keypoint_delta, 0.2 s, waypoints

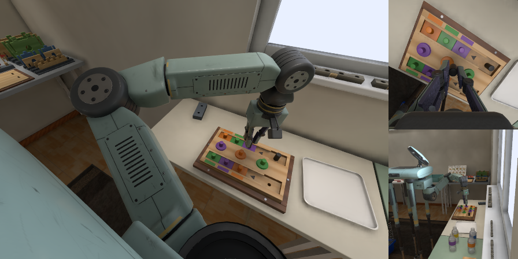R 189 390 324, 0 100 10, 100 0 0, 15. Base. Camera 515, 0 73 68, 100 0 0

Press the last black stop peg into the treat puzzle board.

R524500452510500498494500498 B500500500
